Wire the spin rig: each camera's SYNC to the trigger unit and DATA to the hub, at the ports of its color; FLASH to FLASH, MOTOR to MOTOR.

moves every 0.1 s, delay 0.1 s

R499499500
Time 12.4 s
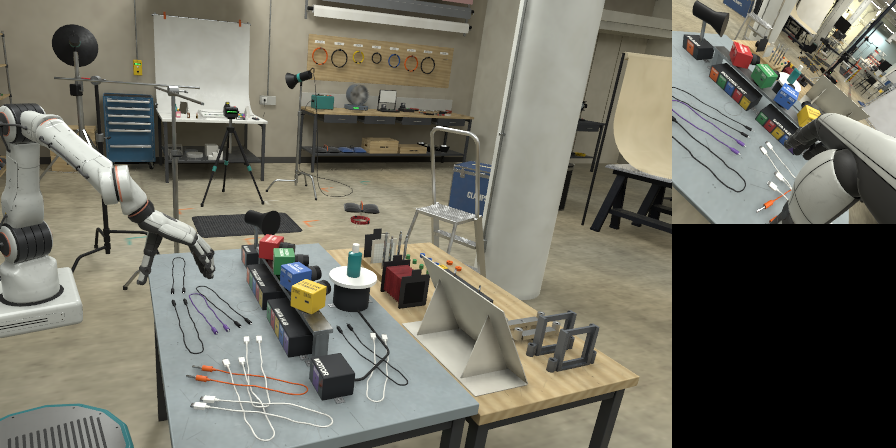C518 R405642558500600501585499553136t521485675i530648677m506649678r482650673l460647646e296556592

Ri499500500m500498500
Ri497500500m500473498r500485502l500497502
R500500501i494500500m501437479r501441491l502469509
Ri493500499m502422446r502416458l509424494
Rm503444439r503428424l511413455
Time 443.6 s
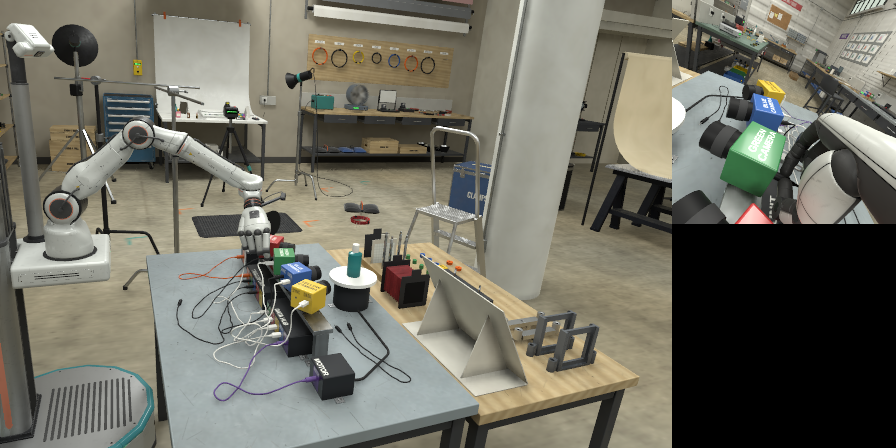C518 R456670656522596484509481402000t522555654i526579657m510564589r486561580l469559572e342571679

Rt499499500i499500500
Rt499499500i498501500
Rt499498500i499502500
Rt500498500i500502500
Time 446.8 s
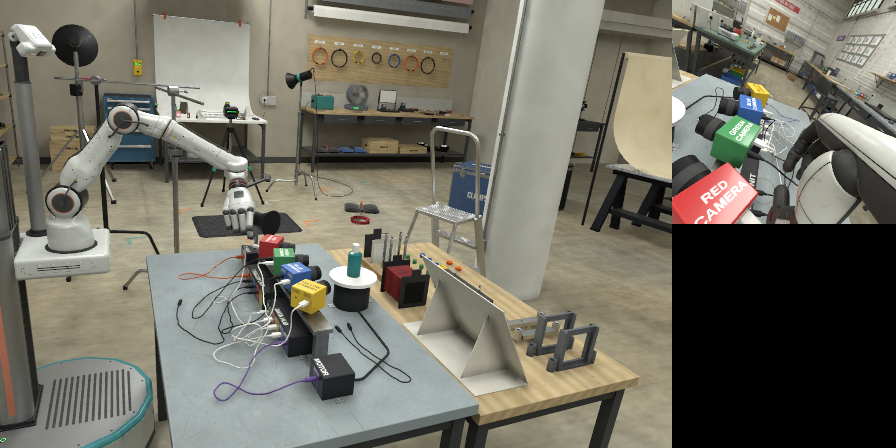C518 R440657669522596483509481402010t524544654i525589657m509561605r486557594l470556584e325562691

hold
hold
hold
hold
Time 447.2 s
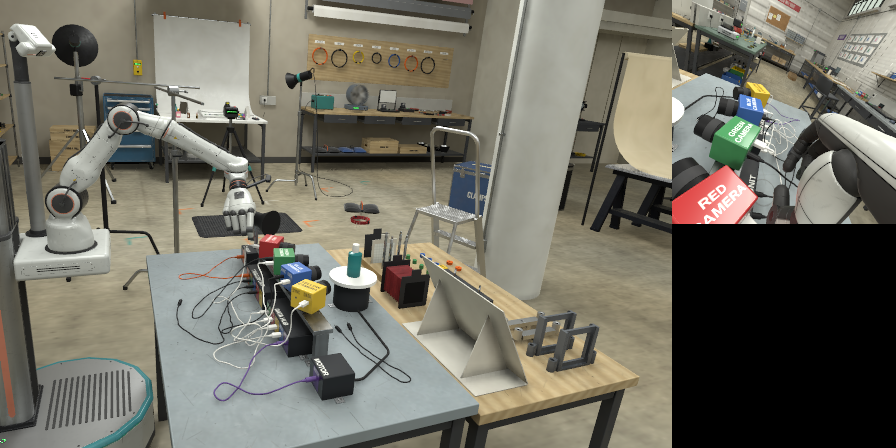C518 R440657669522596484510481402010t524544654i525589657m509561605r486557594l470556584e325562691

R494499496500496500500
R489499491501492501500
R484498486502488502500
R480499483502484503500
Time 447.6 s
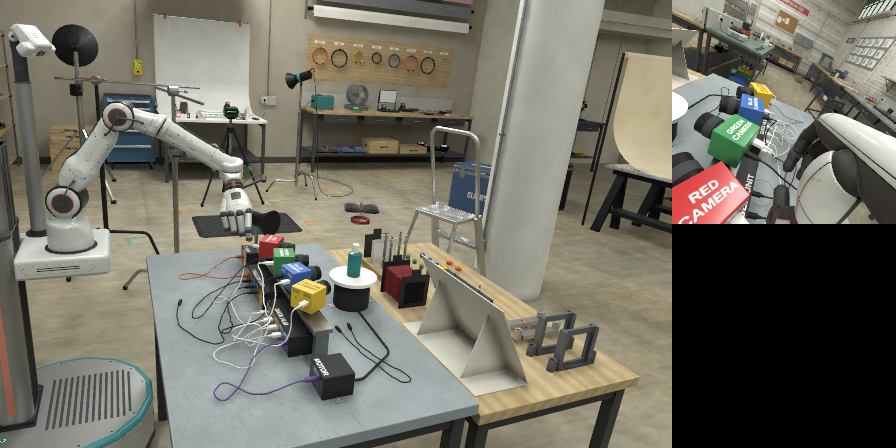C518 R436657666522597487521483404010t524544654i525589657m509561605r486557594l470556584e318558688

R478499482501483503500
R478499483501483503500
R478499483501482503500
R478499482501483503500
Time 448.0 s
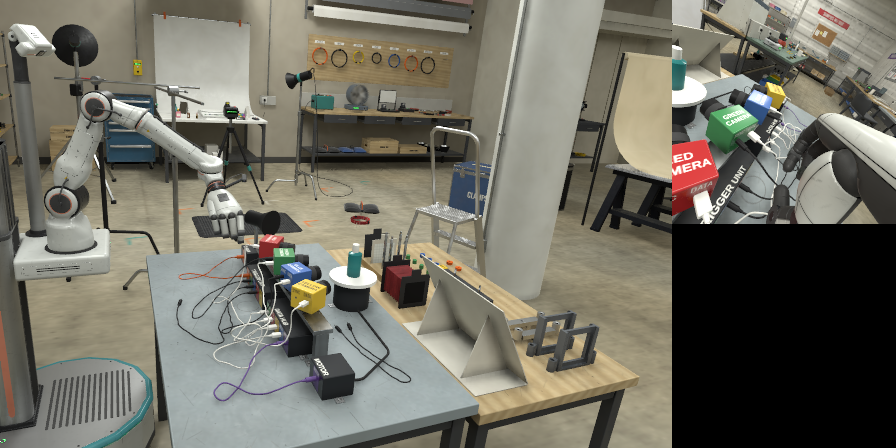C518 R427657659520598495547486413010t524544654i525589657m509561605r486557594l470556584e304551682

R478498482501483503500
R479498483501483503500
R479499483500483503500
R479499483500483503500
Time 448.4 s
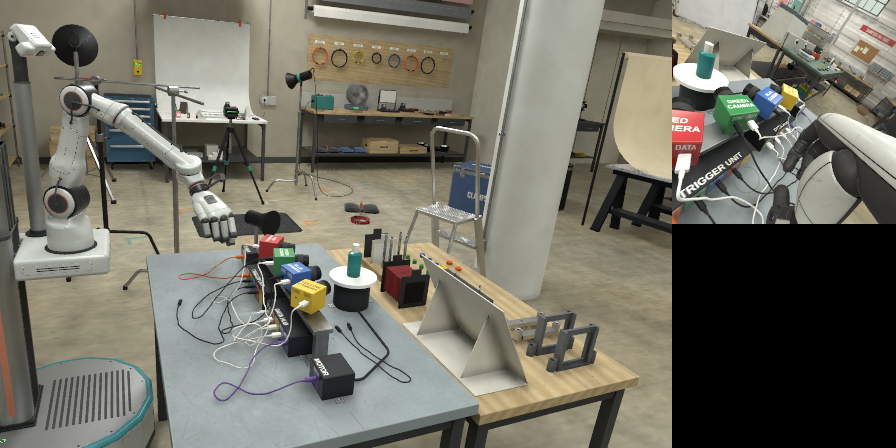C518 R417657652516599500569489428010t524544654i525589657m509561605r486557594l470556584e291547679

R481499485500484503500
R482499486500485502500
R484499487500487502500
R487500489499489502500
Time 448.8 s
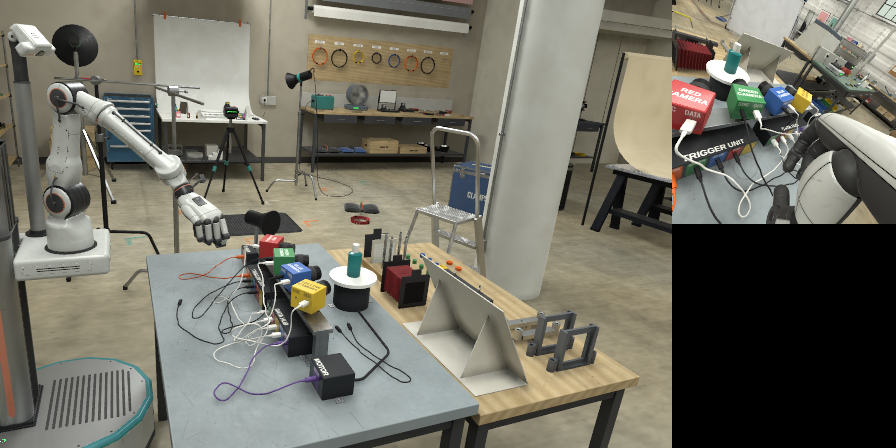C518 R409657647512599503584492446010t524544654i525589657m509561605r486557594l470556584e283546678

R488500491499490502500
R488501492499491502500
R489503491500491502500
R489506491500491502500
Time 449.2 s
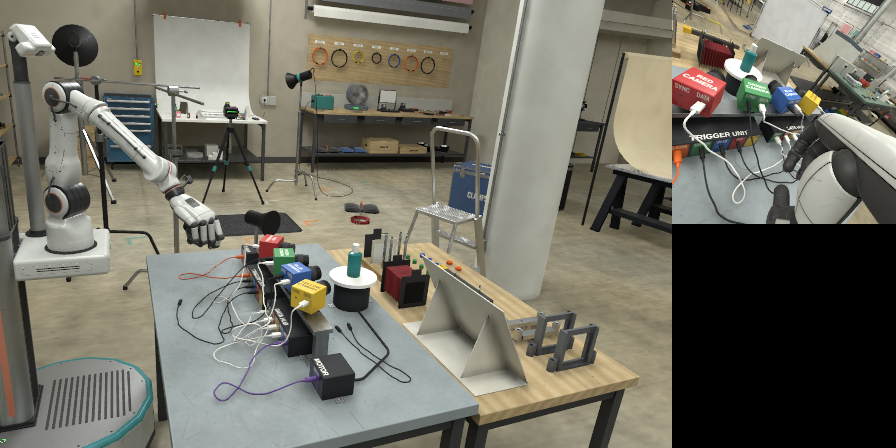C518 R404658643508600504591494459010t524544654i525589657m509561605r486557594l470556584e281546678

R489508491499491502500
R489509492499490501500
R489513492499490501500
R488518491499490502500
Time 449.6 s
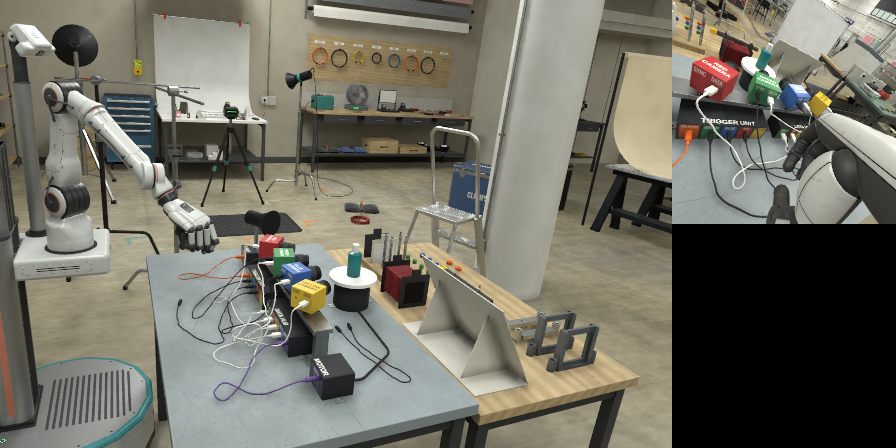C518 R399663639506600503596495473010t524544654i525589657m509561605r486557594l470556584e282546677

R488520491499490502500
R488524491499490501500
R488530491499490501500
R488535491499490501500
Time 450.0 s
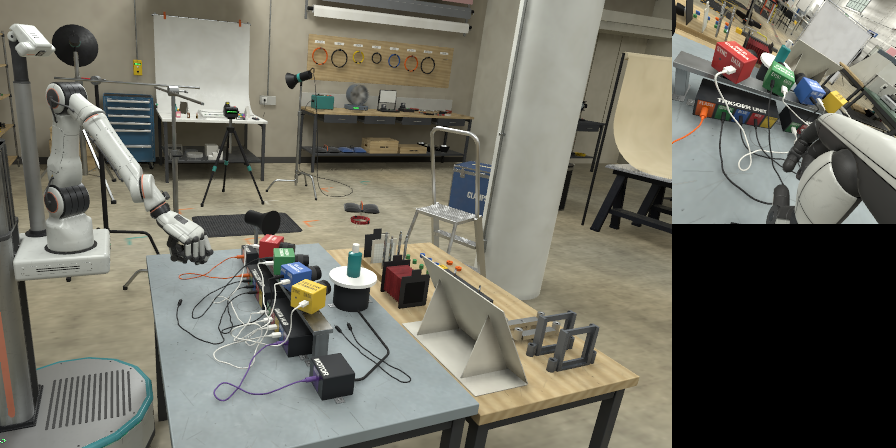C518 R394674636503600503599497488010t524544654i525589657m509561605r486557594l470556584e288547673

R488539491499489501500
R486544490498488501500
R488540491498490501500
R490531494498492501500
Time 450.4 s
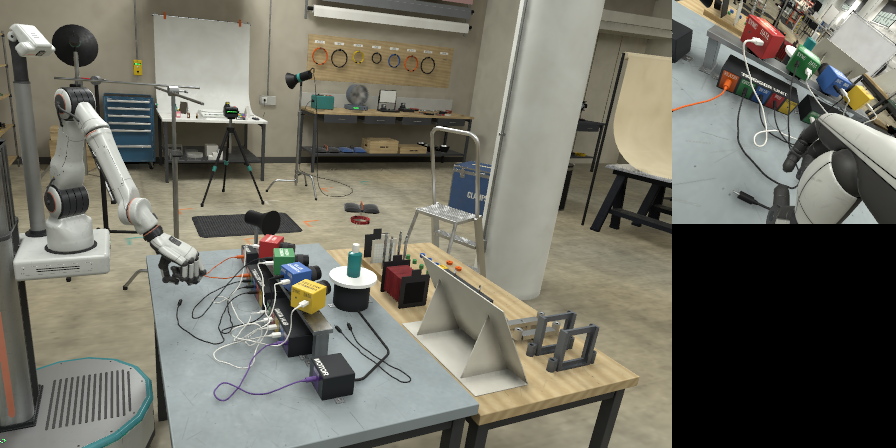C518 R388692631501600501600499504010t524544654i525589657m509561605r486557594l470556584e299551663

R494517496
R497506499500498500500
hold
hold
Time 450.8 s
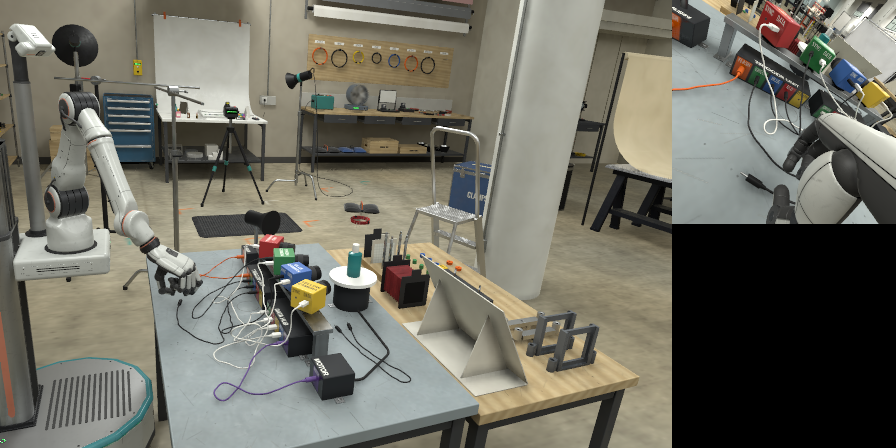C518 R387696630501600501600499508010t524544654i525589657m509561605r486557594l470556584e302552660

R498506505
R496513510
R495518513499499500500
R496518512
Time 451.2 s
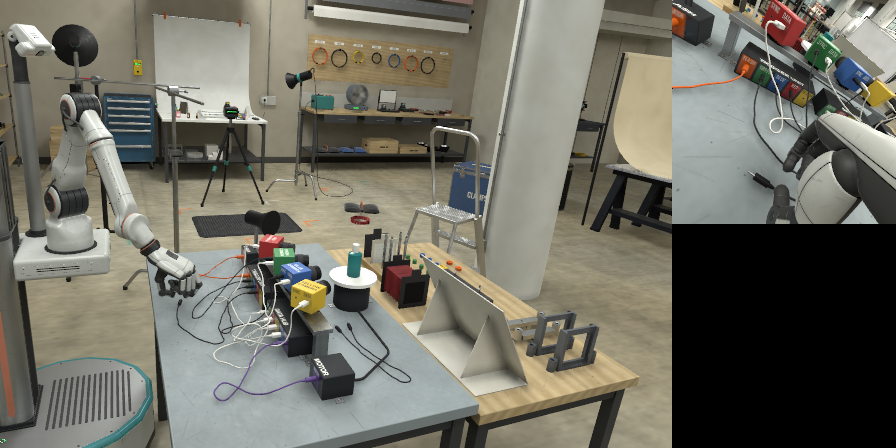C518 R386701634500600500600499509010t524544654i525589657m509561605r486557594l470556584e304553660

R498516508
R499512503
R499510501
R499508500
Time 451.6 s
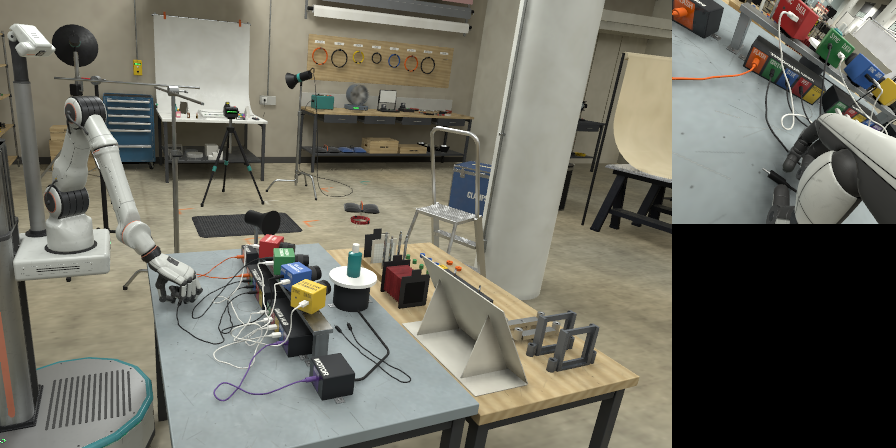C518 R385707636500600500600500509010t524544654i525589657m509561605r486557594l470556584e308555657

R499504500
hold
hold
Rt500504501i500496501
hold
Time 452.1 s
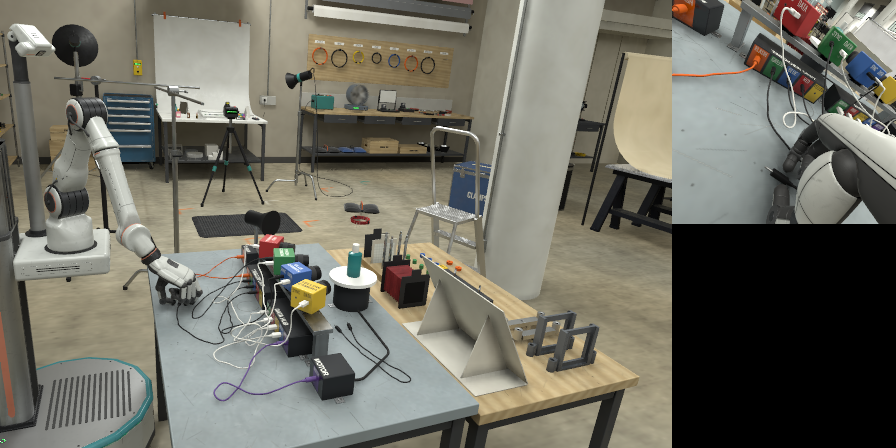C518 R386708636501600500600499509009t524544654i525589656m509561605r486557594l470556584e309556657

Rt500504500i500496500
Rt500503499i500495500
Rt500503499i501495500
Rt500503500
